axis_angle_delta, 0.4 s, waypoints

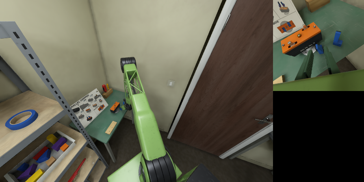R 824 -142 88, 74 19 -64, 24 -97 0, 32. Base. Camera 13 148 1002, 66 -43 -61, -54 -84 0

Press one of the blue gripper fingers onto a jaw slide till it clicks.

position: 0.7 0.1 -1.4
base: 0.0 0.0 0.0
